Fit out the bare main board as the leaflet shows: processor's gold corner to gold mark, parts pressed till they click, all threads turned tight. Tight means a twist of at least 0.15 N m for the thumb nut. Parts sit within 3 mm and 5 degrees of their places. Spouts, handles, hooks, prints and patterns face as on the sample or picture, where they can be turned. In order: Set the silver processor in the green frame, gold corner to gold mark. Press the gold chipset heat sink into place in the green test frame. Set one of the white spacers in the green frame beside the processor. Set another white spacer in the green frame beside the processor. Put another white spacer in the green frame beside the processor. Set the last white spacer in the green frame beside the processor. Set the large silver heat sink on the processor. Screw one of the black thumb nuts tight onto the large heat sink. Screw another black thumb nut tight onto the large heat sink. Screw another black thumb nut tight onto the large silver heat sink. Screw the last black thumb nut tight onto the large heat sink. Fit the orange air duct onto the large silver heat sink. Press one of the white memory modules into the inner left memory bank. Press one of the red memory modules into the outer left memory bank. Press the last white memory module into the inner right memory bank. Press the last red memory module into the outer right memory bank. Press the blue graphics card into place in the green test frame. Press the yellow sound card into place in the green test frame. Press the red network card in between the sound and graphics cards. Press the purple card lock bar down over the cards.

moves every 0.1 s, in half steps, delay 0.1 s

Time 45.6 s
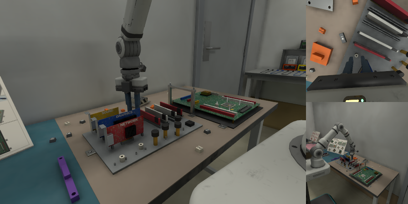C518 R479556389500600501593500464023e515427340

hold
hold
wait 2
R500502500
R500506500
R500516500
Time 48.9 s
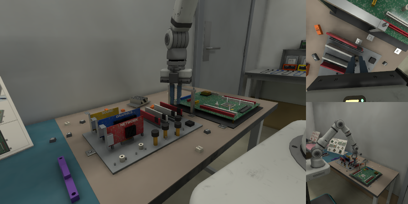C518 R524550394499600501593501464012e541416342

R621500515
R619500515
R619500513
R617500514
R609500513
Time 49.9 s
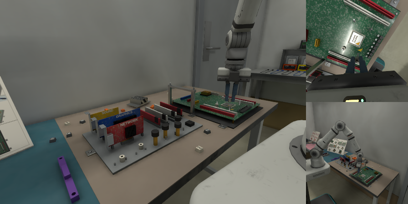C518 R578552400500600501593501464012e570418346

hold
R500500500
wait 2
R500500500
R500502500
R502504500
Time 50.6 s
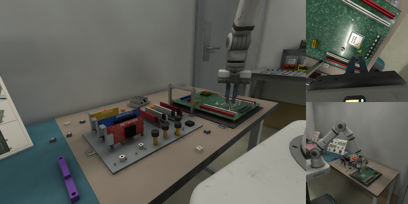C518 R578554400500600501593500464012e571419347

R502506500
R500506500
R500508500
R500510498
R500512498
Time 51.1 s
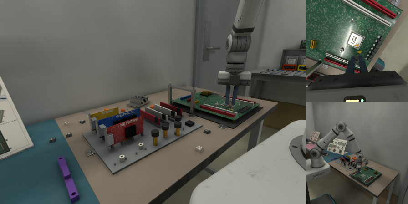C518 R578555400500600501593500464012e571420348

R500510500
R500510500
R500510500
R500510500
R500510500
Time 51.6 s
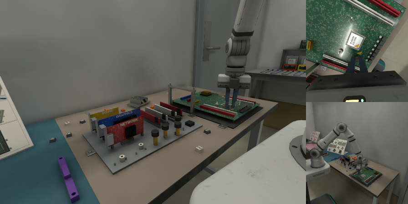C518 R578558400500600501593500464012e571422350

R500510500
R500510500
R500510500
R500508500
hold
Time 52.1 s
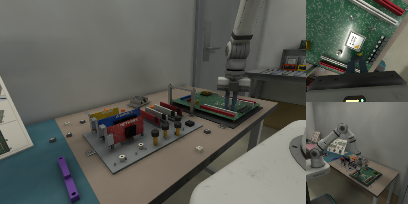C518 R578561400500600501593500464012e571424352

hold
R500500500
hold
hold
hold
R500500500500500500510
R500500500500500500508
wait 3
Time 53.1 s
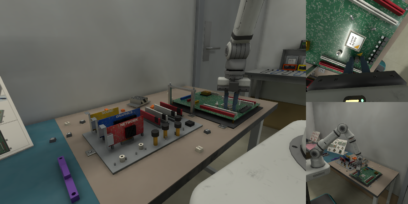C518 R578561400500600501593500464020e571424352

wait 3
R500490500
R498478498
R491458493500504500500
R478446485500512500500
R452456469500526500500
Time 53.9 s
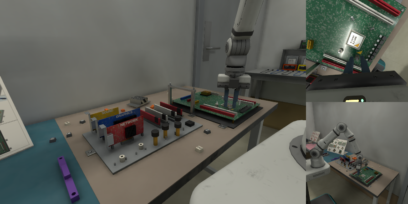C518 R577556400500600501593500463020e571420349

R426478453500538500503
R405492440498546500500
R394498433498552500500
R391500430500556500500
R391500430500556502500
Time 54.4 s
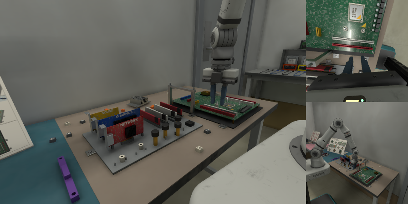C518 R557550387501600501574500433023e559412339

R391498430500556502500
R391500428500556500500
R389500428500556500500
R389500430500556502500
R391500430500556502500
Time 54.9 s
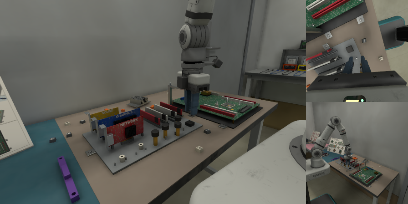C518 R527550367501600501531501405023e541408330

R391500430500556502500
R390500432500556502500
R396504437500552502500
R414520448500542502500
R437536461500532502500
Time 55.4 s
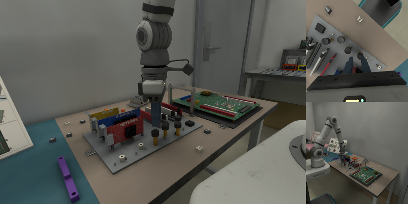C518 R498551349500600501480501402023e525408320

R463536479500520502500
R483524492
R496512497
hold
hold
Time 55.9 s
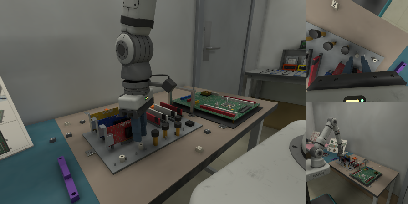C518 R489558343499600501465501406023e515413320

hold
hold
R500502500
R500506500
R500516500
R500524500
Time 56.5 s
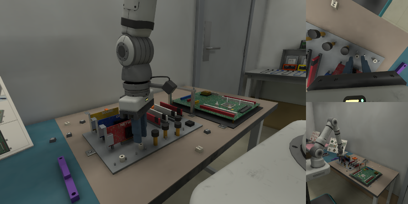C518 R489559343499600501465501406023e515414321

R500528500
R500526500
R500518500
R500508500
hold
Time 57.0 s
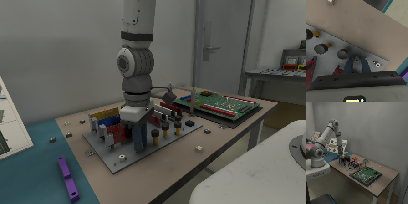C518 R489565343499600501465501406023e511418324

hold
R500500500498500500486
hold
hold
hold
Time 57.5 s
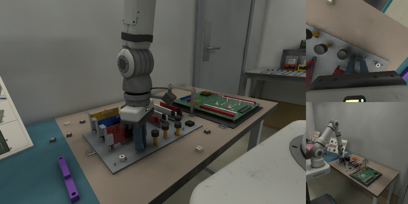C518 R489565343499600500465500406013e511418325

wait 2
R500492498
R502478500
R505454505
R514432512
R536430529
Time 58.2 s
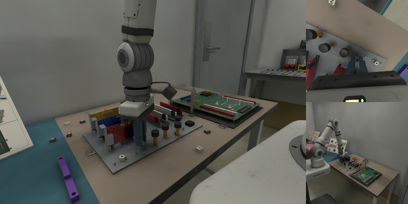C518 R489562343499600500465500406012e514415322

R558442549
R577466567
R590488577
R596498582
R598500582
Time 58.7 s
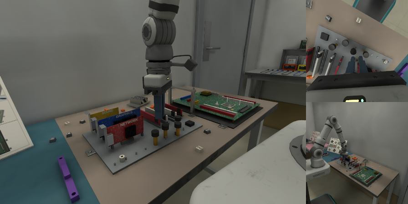C518 R506548358499600500465500406012e531407323

R598500582
R597502584
R599502585
R599502583
R598500582
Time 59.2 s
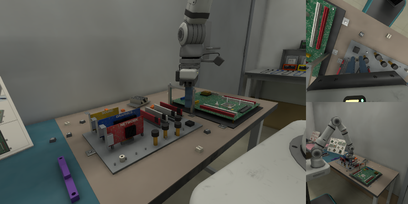C518 R532548380499600500465500406012e546410334

R598502582
R597502584502500498500
R597502584
R597500584
R598500582
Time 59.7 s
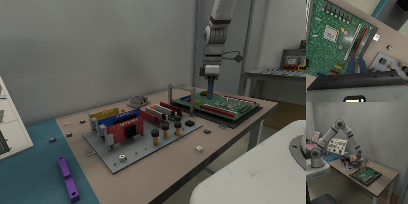C518 R559548402499600501465500406012e560416345

R596502580
R590504577
R574512563
R554522546
R531524527
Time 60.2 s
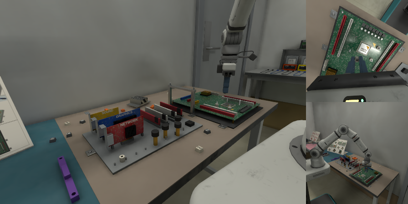C518 R583549423500600500465500406012e573428355

R512520512
R502512502
R500504500
hold
R500500500
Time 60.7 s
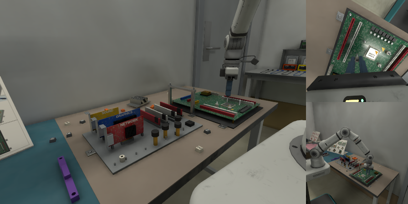C518 R587553426500600501465501406012e575432359

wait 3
R500502500
R500504500
R500506500
R500506500
R500508498
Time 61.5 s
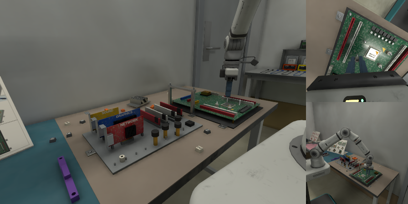C518 R587554426500600501465501406012e576433359

R500508498
R500512500
R500510502
R500510500
R500510500
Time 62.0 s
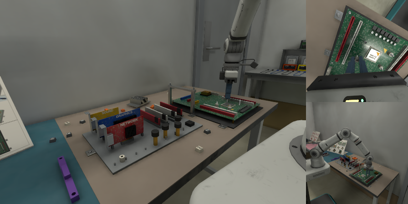C518 R587557426500600501465501406012e576434360

R500510500
R500510500
R500510498
R500510498
R500510500
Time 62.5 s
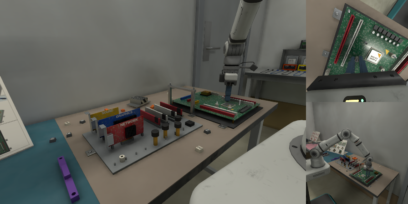C518 R587560426500600501465501406012e576436361

R500508500
hold
hold
R500502500500500500508
hold
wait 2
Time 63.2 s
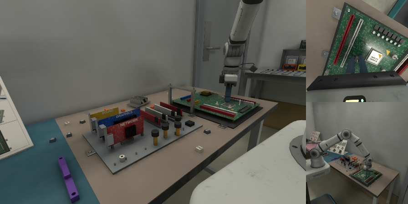C518 R587561426500600501465501406012e576437362

hold
hold
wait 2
R500490500
R500478498
R493460493
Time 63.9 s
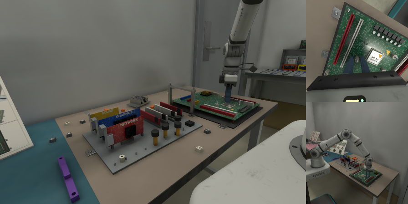C518 R587561426500600501465501406020e576436361

R480450483500498500500
R457462464500494500500
R435482442500490500503
R419494428500488500500
R408498420500488500500
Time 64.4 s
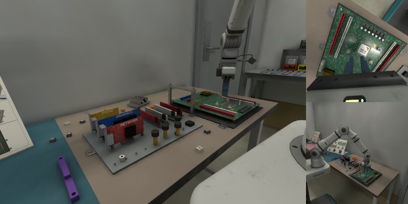C518 R581552421500600501468501405020e571426354

R405498416500486500500
R403498414498486502500
R405500414498488502500
R405500416500488502500
R403500416500486500500
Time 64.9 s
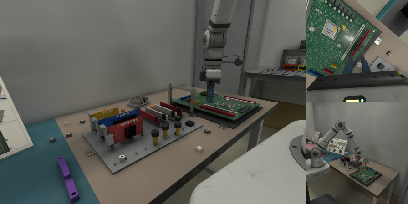C518 R556551399500600501479501402023e557416344

R403498416500486500500
R405500416498486502500
R405500414498488502500
R405500416500488502500
R403500416500486500500
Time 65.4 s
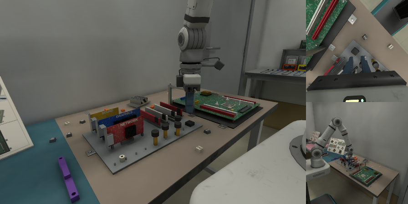C518 R530551376500600501492501400023e542410333

R403500416498486500500
R402500418498488502500
R402500418500488502500
R403500416500486502500
R404500418498486502500
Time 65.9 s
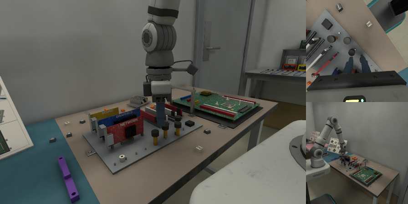C518 R501551351500600501505501400023e526408321

R410502423498488502500
R424516437500490500500
R442530451500492500500
R465530475
R485522490
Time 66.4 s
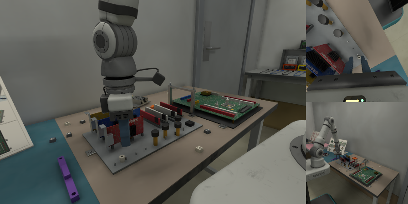C518 R480555332500600501516501401023e511411311

R496512497
hold
hold
hold
hold
R500502500
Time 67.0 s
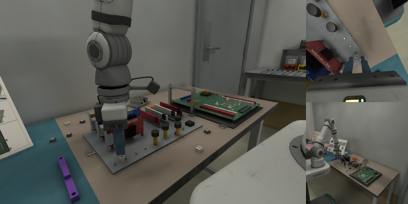C518 R478558330499600501516501401023e508414312

R500506500
R500516500
R500524500
R500528500
R500526500
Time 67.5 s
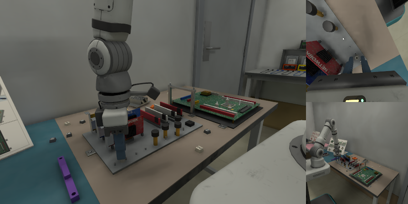C518 R478562330499600501516501401023e506416313

R500518500
R500510500
hold
hold
R500498500500500500486
hold
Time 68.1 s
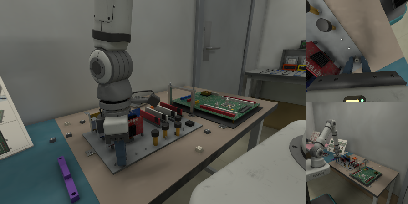C518 R478565330499600501516501401023e503419315

hold
R500500500
hold
hold
R500492500
R502478502
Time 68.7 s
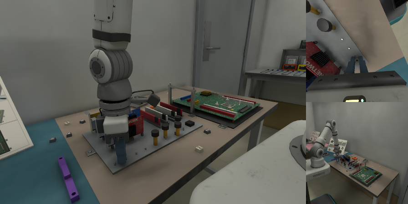C518 R478565330499600501516501401013e503419315

R513454508
R526436518
R552440536
R573456553
R590476567
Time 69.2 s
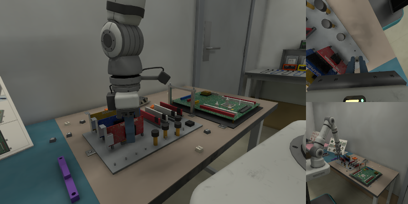C518 R486552336499600501516501401013e515410313

R601492573
R605500575
R605502573
R605500573
R605500575
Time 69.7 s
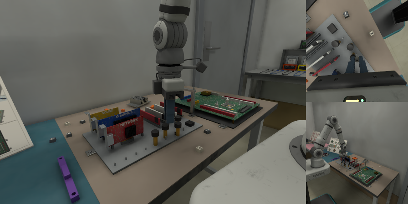C518 R513550355499600501516501401013e532407323

R604502577
R605502575
R607500576
R607500576
R604502577
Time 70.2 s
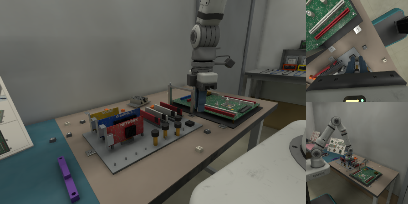C518 R541550376499600501516501401013e549409333

R604502577
R604502577
R606500578
R604502577
R605502575
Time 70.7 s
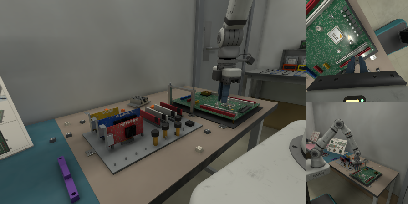C518 R570550396500600501516501401013e565414342

R603502573
R595502570
R575504557
R555506540
R529510522
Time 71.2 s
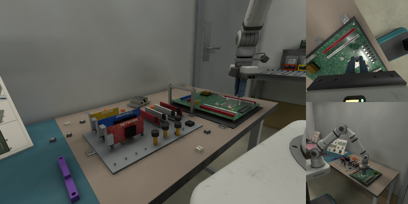C518 R592551412500600501516501401013e578424351

R513516508
R502512502
hold
hold
hold
hold
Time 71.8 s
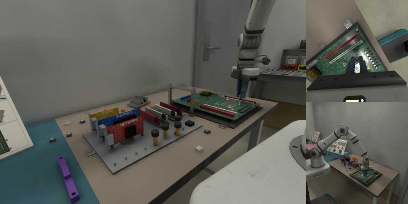C518 R597553415500600501516501401013e581427353

R500502500
hold
R500504500
R500504500
R500506500
R500508500
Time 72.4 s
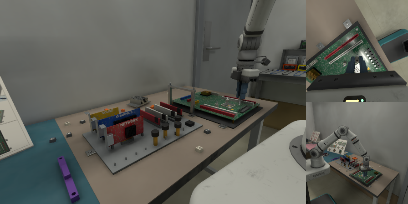C518 R596554415500600501516501401013e581428354

R500510500
R500510500
R500510500
R500510500
R500510500
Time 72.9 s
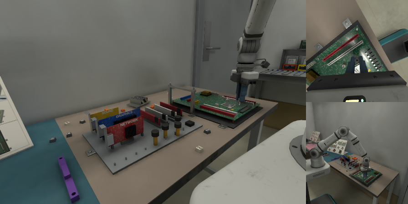C518 R596557415500600501516501401013e581429355

R500510500
R500510500
R500510500
R500510500
R500510500
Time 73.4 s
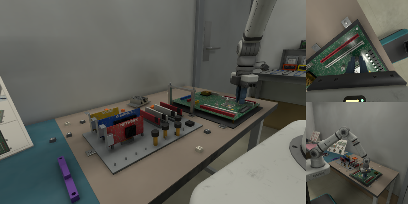C518 R596560415500600501516501401013e581431356

R500506500
hold
R500502500
hold
hold
R500502500500500500510
R500502500500500500507
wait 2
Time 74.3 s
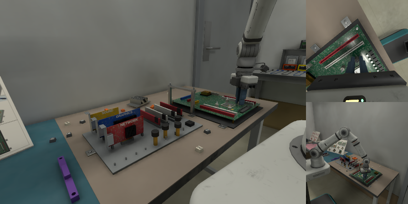C518 R596561415500600501516501401016e581432357

hold
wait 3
R500492500
R500480500
R498454500
R494428501500496500500
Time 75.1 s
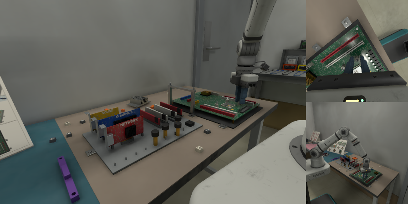C518 R596558415500600501516501401020e581431356

R479410505500488500500
R458404510500476500500
R429414516500458500500
R404430523500444500540
R387458527498434500540
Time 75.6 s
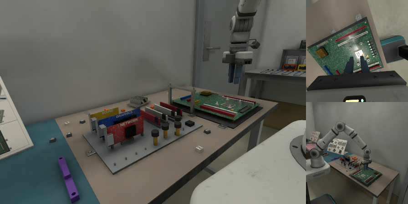C518 R585535418500600502539501408020e574419347

R379482527498430500540
R377496529500428502540
R377500529500428502532
R379500527500430500500
R379500529500430500500
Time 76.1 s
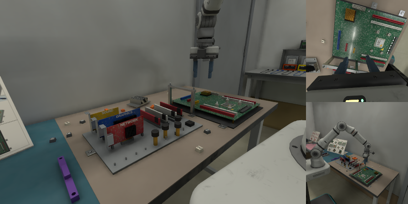C518 R552531426500600501587500451058e558420349

R379500529500428502500
R379500529500428502500
R377500527500430500500
R377500527500430500500
R379500529502428502500
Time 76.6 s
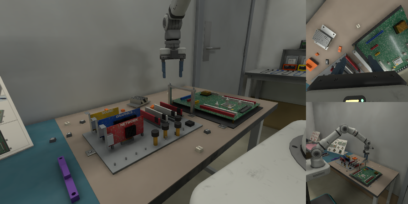C518 R518531433500600500599499516068e542428354

R379502529502428502500
R381502528500432500500
R389506525500436500500
R412522520502448502500
R438534513502462502500
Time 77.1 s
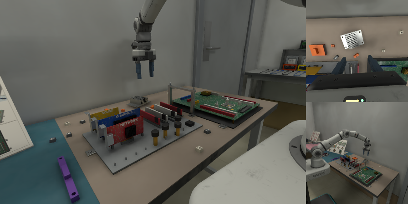C518 R487532441500600501570499572068e526444360

R467534507500480500500
R485524504500492500500
R498510502
hold
hold
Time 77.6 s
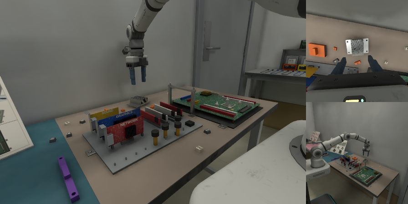C518 R480538443500600501559499581068e520454362

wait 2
R500500500
R500506500
R495532505
R492558511
R490566511500502500500
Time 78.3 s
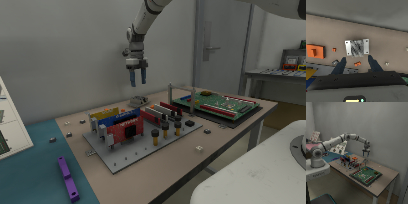C518 R480543443500600501560499580068e520456363

R493554509
R497532504
R500518502
hold
hold
